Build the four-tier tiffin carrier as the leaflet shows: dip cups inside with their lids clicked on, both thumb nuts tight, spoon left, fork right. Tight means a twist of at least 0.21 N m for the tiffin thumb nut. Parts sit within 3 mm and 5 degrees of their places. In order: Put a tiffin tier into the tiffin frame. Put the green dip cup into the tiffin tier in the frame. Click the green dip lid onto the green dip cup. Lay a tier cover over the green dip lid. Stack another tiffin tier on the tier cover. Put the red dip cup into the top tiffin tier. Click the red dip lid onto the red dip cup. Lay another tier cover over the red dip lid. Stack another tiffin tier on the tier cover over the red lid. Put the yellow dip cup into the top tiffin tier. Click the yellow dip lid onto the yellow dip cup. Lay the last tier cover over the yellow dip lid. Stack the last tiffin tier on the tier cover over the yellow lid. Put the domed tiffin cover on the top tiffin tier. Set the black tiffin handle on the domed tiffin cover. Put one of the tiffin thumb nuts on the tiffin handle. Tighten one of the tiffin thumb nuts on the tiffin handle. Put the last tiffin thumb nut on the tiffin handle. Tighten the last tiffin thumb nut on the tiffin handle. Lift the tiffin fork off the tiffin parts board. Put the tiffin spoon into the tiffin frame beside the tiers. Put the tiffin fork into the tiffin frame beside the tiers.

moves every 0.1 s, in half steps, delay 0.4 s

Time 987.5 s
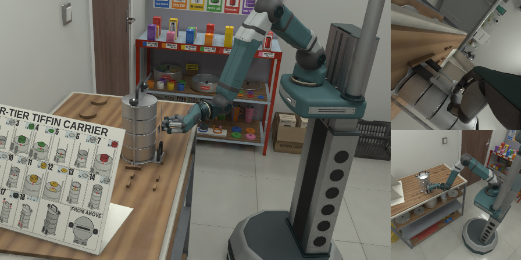C527 R476647553400510500500502400000t518534607i519554608m507544564e561560607

hold
R500496500
R502494502
R502494502
hold
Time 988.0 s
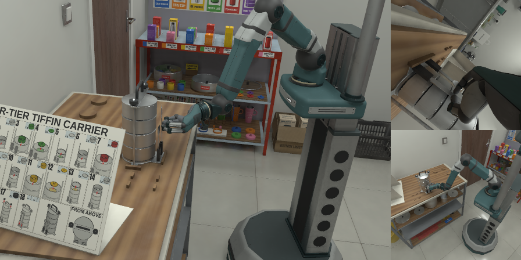C527 R476647553400510500500502400000t517534606i519554608m507544564e561560607

R502500500
hold
hold
hold
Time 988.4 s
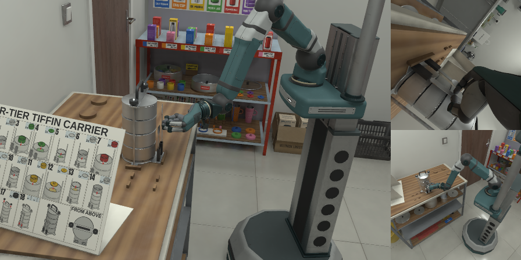C527 R476646553400510500500502400000t517534606i519554608m507544564e561559608

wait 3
R500502500
R500506500
R500506500
R500504500
hold
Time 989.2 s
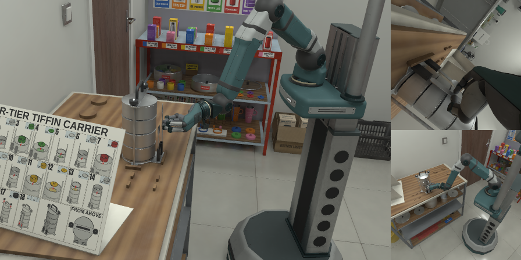C527 R476647553400510500501502400000t517534607i519554608m507544564e561559608

hold
hold
hold
hold
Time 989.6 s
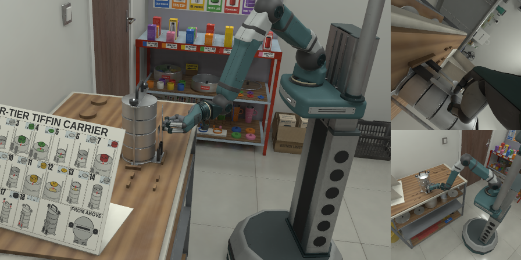C527 R476647553400510500501502400000t517534606i519554608m507544564e561559607

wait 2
R500498500
R498494500
hold
R496496499
R497500497
R497500497
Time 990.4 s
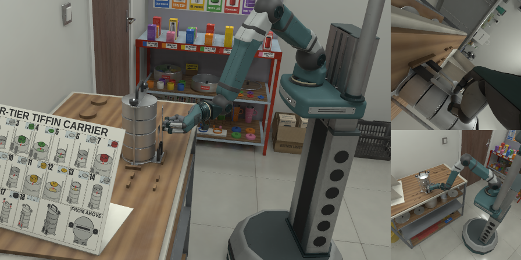C527 R476647553401510500501502400000t517535606i519554608m507544564e561560607

hold
hold
hold
hold
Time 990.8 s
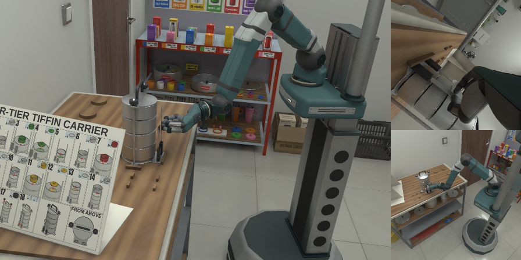C527 R476647553400510500500502400000t517535606i519554608m507544564e561559607

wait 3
R500504500
R500506502
R500506502
R500504502
R500502500
hold
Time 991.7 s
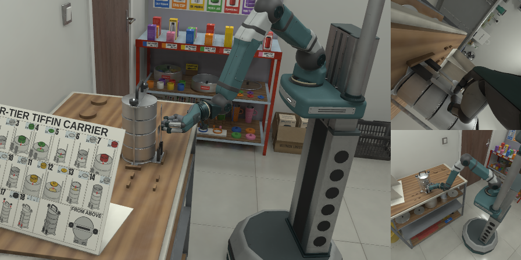C527 R476647552400510500501502400000t517535606i519555608m507544564e561560607

hold
hold
hold
hold
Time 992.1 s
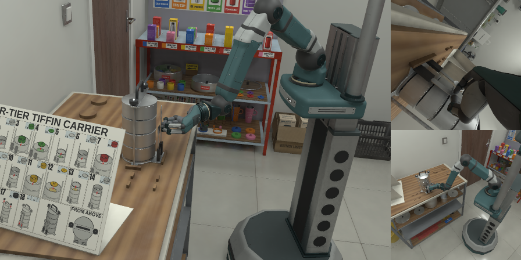C527 R475648553400510500500502400000t517535606i519555608m507544564e560560607

hold
R500506500
R502510500
R502512502498500502500
R503512503495500503500t502505497i501495498
R503514505495500505500
R503514503495500505500
R502516502497500505500
